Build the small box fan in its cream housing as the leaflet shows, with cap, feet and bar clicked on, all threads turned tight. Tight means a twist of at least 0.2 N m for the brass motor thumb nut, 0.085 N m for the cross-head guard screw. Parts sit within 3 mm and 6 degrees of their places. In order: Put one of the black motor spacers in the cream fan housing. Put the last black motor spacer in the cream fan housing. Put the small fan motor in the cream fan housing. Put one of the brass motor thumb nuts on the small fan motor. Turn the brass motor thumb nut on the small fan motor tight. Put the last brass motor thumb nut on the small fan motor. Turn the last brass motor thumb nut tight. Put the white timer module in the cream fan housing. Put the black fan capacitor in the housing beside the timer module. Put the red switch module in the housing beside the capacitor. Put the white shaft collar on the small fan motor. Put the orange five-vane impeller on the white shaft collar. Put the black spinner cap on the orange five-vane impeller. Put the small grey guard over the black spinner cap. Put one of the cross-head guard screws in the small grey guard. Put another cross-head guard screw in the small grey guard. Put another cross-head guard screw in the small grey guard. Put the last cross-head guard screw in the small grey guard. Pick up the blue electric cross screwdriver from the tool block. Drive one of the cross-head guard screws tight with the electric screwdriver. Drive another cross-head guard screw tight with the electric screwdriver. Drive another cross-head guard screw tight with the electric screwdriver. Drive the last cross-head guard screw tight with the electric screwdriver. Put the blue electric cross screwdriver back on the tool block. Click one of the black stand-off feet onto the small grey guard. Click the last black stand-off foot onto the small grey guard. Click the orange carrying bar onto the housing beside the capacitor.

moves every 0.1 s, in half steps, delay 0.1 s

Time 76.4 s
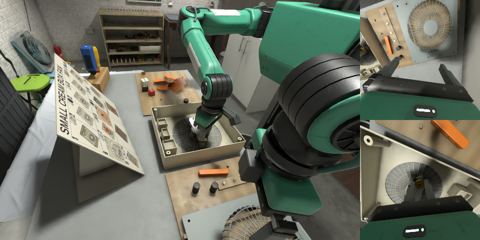C541 R531613356501600500420500441023e514536445 L535574282501600500486500401110e628532280

R500498500498620501500
R500498500498618501500
R501498502498616501500e502492495
R501498502501616502500
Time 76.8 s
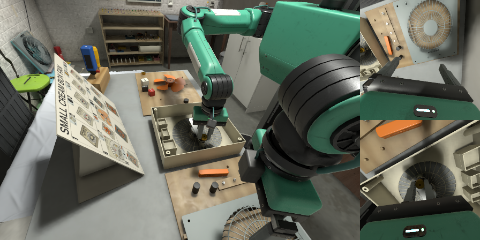C541 R531613356501600500402501522023e514535445 L535574282501600500486500401110e628533280

R501498502501618502500
R499498503501620502500
R499498503498618501500
R499498503499618503500
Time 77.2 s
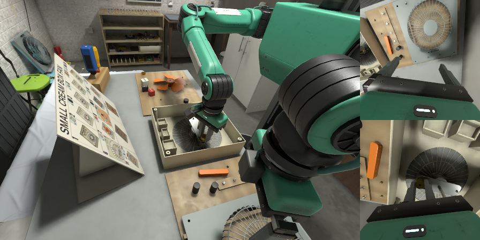C541 R531613356501600500451501587023e514534445 L535574282500600500486500401110e628533280

R499498503501618502500
R499498503500618500500
R499498503500618500500e503492492
R500496504500618500500
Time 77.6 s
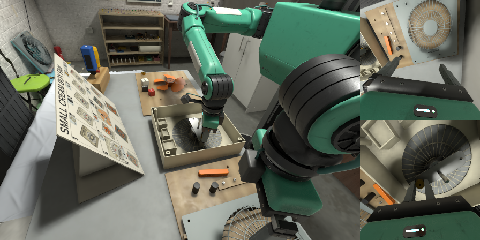C541 R531613355501600499532500595023e514532445 L536574282501600500486500401110e628533280

R500496504500604500512
R500496504500524500500
R501498504500438500500
R503500501500392500500
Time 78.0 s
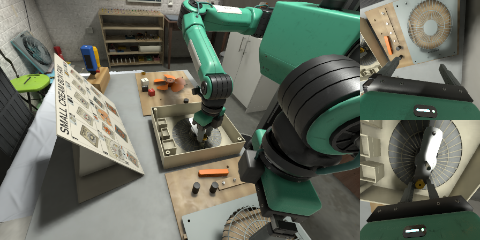C541 R531612356501600499568500573035e514531445 L535574282501600500486500401110e628532280

R503498501500382500500
R501498502500382500500
R501498504500382500500
R501498504500382500500
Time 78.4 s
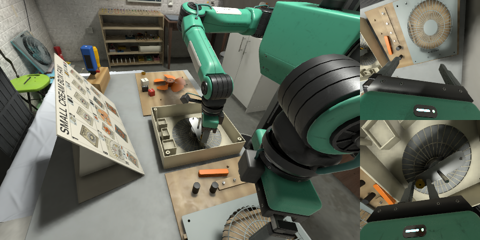C541 R531613356501600500491500600035e514534445 L535574282501600500486500401110e628532280

R501498502500382500500
R501498502500382500500
R501498502500382500500
R501498504500382500500e501504497
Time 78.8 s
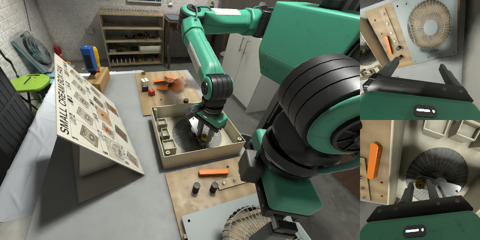C541 R531612356500600500420500560035e514535445 L535574282501600500486500401110e628532280

R501498504499382498500
R501498502499380498500
R501498502500380500500
R501500502500382500500
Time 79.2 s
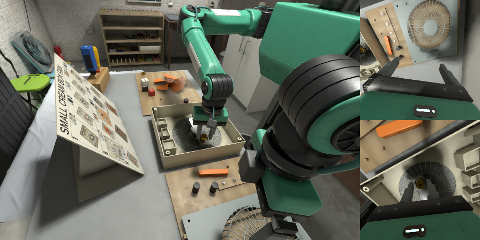C541 R531612356501600500402501479035e514536445 L535574282500600500486500401110e628533280

R501498502500382500500
R501498502499384498500
R501498504499382498500
R501498504500382500500e502500495
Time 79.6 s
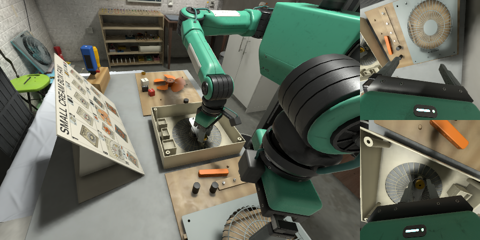C541 R531613356501600500450500413035e514537446 L535574282501600500486500401110e628533280

R501498502500382500500
R501496502500382500500
R501498502500382500500
R501498502500380500500
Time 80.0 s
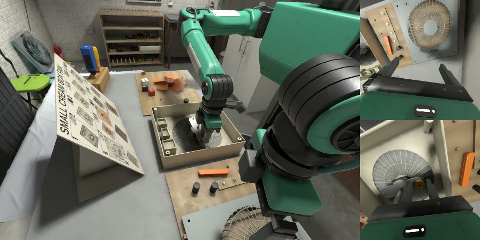C541 R531612356500600500532500405035e514537446 L536574282501600500486500401110e628533280

R501498504500382500500
R501498504500382500500
R501498504500390500500
R501498502500430500500
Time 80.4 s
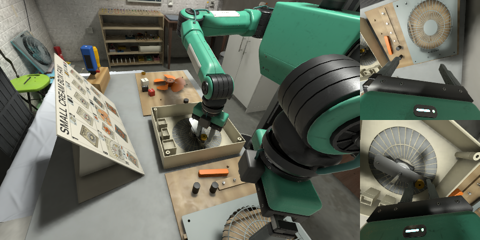C541 R531612356500600499592500461035e513538446 L535574282501600500486500401110e628533280

R501498502500472500500
hold
hold
R499498503500548500484
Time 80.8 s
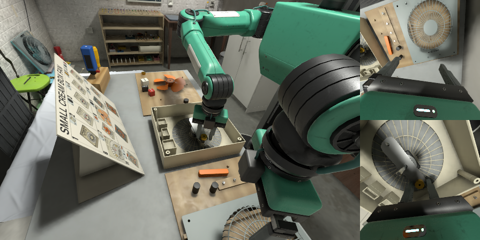C541 R531612356500600500598500482035e513538446 L535574282501600500486500401110e628533280

R499498503500594500500
R501498502500618500500e501496497
R501498502498618501500
R501498502498618501500
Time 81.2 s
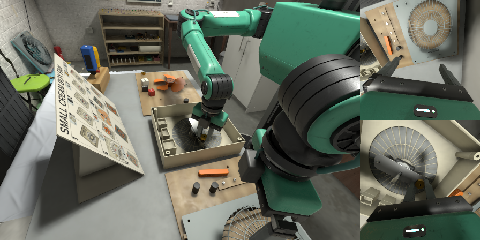C541 R531612356501600500568499427025e513537446 L535574282501600500486500401110e628533280

R501498502500618500494
R501498502500620500500
R501498502500500500500
hold
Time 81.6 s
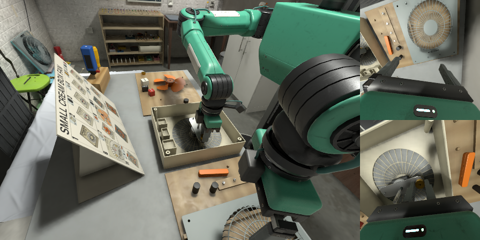C541 R531613356500600500497500400024e514538446 L535574282501600500486500401110e628533280

hold
hold
hold
R501498502500500500490
R501502502500504500500
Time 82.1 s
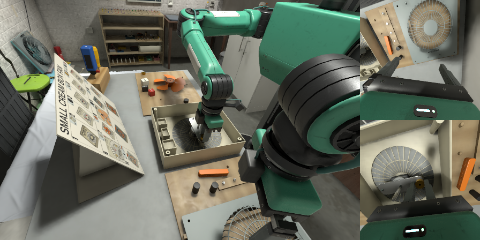C541 R531613356500600500523500403024e513538446 L535574282501600500486500401110e628533280

R501504502497510499500
R503506501497518499500
R501506502500528500500
R501506502500532500500
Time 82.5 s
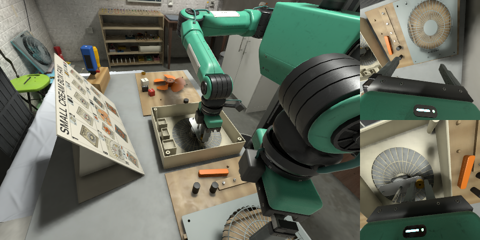C541 R531613356501600499514499401023e513538446 L536574282500600500486500401110e628533280

R503504501500534500500
R503504501500536500500
R503504501500536500500
R503504501500534500500
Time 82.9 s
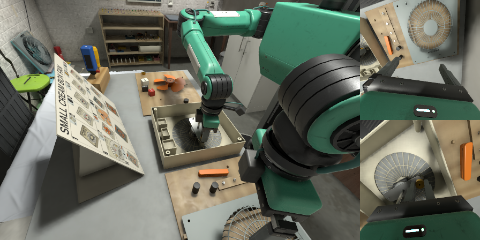C541 R531613356501600500489500401023e513538446 L535574282501600500486500401110e628533280

R503504501500532500500
R503504501498522501500
hold
hold
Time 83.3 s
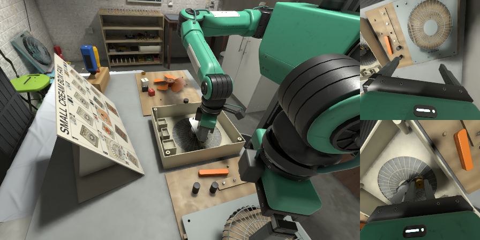C541 R531613356500600499472499404023e513538446 L535574282501600500486500401110e628533280

R501504502499506498500
R501504502499512498500
R501504502500520500500
R503504501500526500500
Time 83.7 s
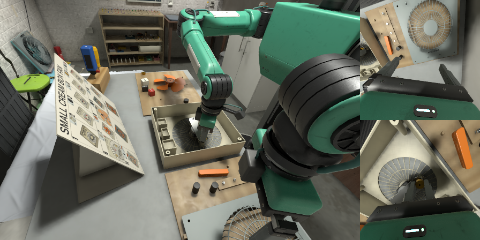C541 R531613356501600499467499405023e513538446 L536574282500600500486500401110e628533280

R503504501500530500500
R503504501500530500500
R501504502500520500500
hold
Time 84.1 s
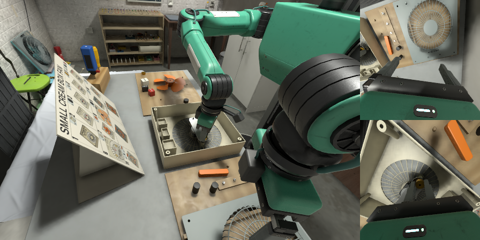C541 R531613356500600499451500413023e513538446 L535574282501600500486500401110e628533280

hold
R501498502500500500500
hold
hold
hold
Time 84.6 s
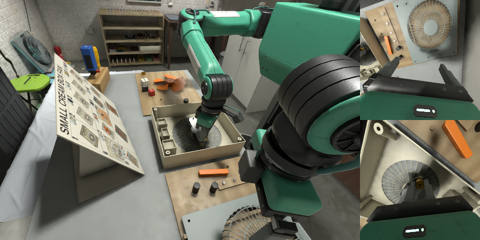C541 R531613356501600500450500413023e513538446 L535574282501600500486500401110e628533280

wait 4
R501498502500500500510
hold
hold
R501498504
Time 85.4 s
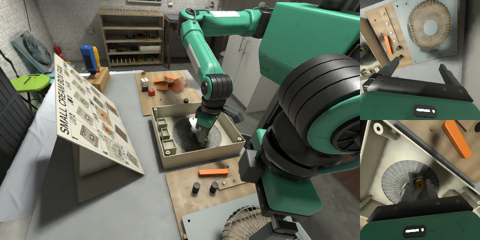C541 R531613356501600500450500413033e513538446 L535574282501600500486500401110e628533280

hold
R501488504498502501500
R501470502498504501500
R494446513
R484424530
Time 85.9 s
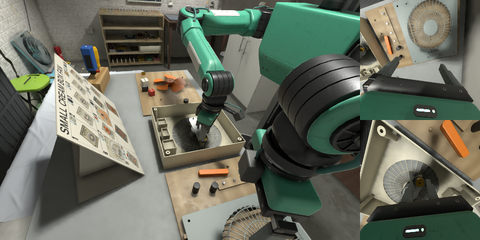C541 R530607357500600499449499414033e513535448 L535574282501600500486500401110e628533280

R469426557
R455448582499498498507
R447476599
R442492603502496499500
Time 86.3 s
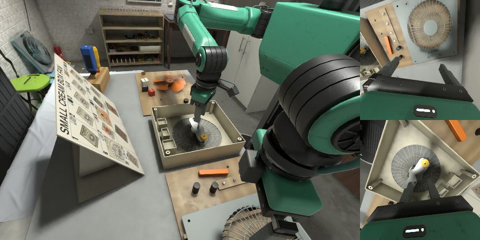C541 R522596371501600498450499414040e508529464 L535574282501600500486500401110e628533280

R442498605
R444500604
R444500604500498500500e496496603
R444500602500496500500
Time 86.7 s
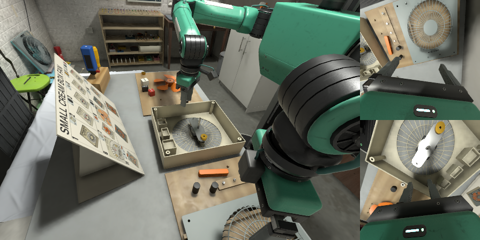C541 R510596393500600499451499413040e506529486 L535574282501600500486500401110e628533280

R442498603
R442500605502498499500
R442500605500498500500
R444500602500496500500
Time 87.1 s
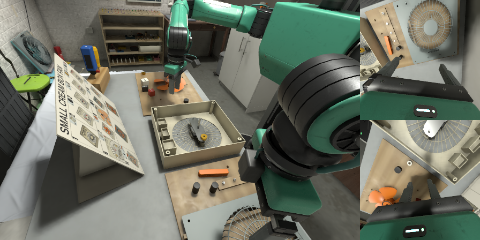C541 R497596414500600499453499412040e508530507 L535574282501600500486500401110e628533280

R444498602
R444498602e525504578
R444500602500498500500e527502573
R444500602e528502566
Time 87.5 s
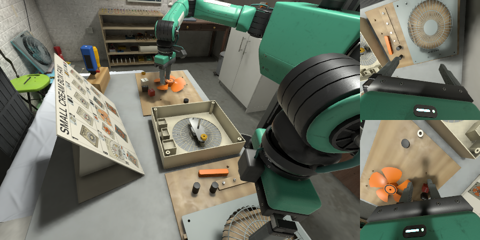C541 R485596435500600498455499411040e514530525 L535574283501600500486500401110e628532280

R442500603500496500500e528508560
R442498603e528508554
R444498602e529504551
R444500602501498502500
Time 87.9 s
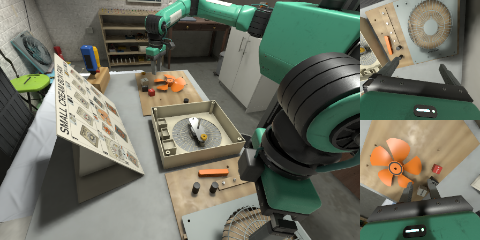C541 R473597457501600498456499410040e521532538 L535574283501600500486500401110e628533280

R444498602
R444500602502496499500
R445508599
R446520597501498502500
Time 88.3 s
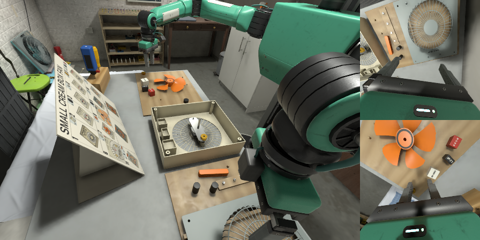C541 R461598478501600499459499409040e526534546 L535574283501600500486500401110e628533280

R455546582501498502500
R468572560e499514498
R483578533500498500500
R494560511501498502500
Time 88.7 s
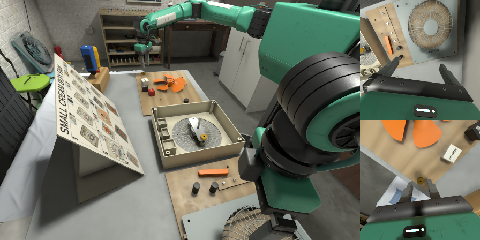C541 R454611491501600498460499409040e527537547 L535574283501600500486500401110e628533280

R501536502501498502500
hold
hold
hold
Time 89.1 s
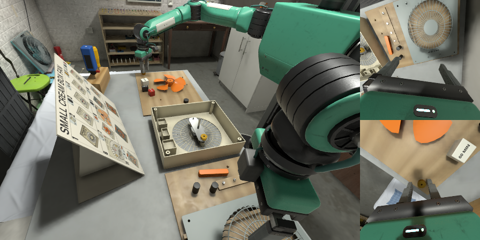C541 R453615492500600499460499408040e526538547 L535574283501600500486500401110e628533280

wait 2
R504498499
hold
R503498497
hold
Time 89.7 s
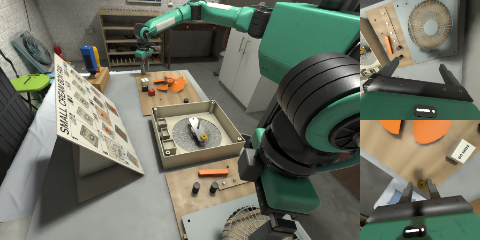C541 R453615491500600499460499408040e526538547 L535574283501600500486500401110e628533280

R502496499
hold
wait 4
R492508501500498500500
R483518505
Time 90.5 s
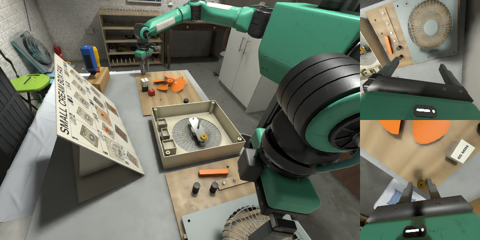C541 R453616491500600499461499408040e526538546 L535574283501600500486500401110e628533280

R484524504500498500500
R496524501
R502514499
hold
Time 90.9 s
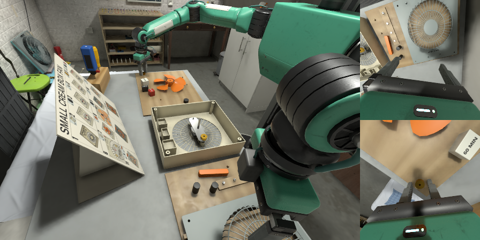C541 R451621492500600499462499408040e525540544 L535574283501600500486500401110e628533280

hold
R503498501501500502460
hold
R503498501500500500500
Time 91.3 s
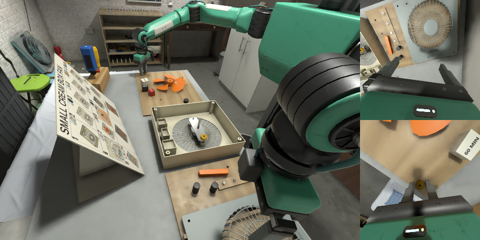C541 R451621492500600499462499408025e525540544 L535574283501600500486500401110e628533280

hold
hold
hold
R502480499
R503458497
